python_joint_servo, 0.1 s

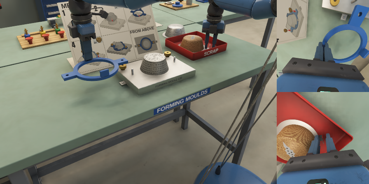R joints 32 -7 96 0 -89 -138, 345 -378 21, 0 0 -100, -96 -28 0, 24. L joints -5 40 48 0 -88 67, 654 161 121, 0 0 -100, -88 48 0, 7. Torso joints 845. Base. Camera 87 752 478, 43 -72 -55, -86 -50 -2
right.servo_j([0.550, -0.123, 1.683, 0.000, -1.557, -2.408])
right.gripper.move(0.024)
left.servo_j([-0.094, 0.695, 0.837, 0.001, -1.534, 1.162])
left.gripper.move(0.007)
torso.move(0.845)
base.move(0.000, 0.000, 0.000)

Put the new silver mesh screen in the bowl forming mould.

right.servo_j([0.550, -0.127, 1.725, 0.000, -1.594, -2.408])
left.servo_j([-0.095, 0.696, 0.837, -0.001, -1.539, 1.163])
left.gripper.move(0.000)
base.move(0.000, 0.000, 0.001)
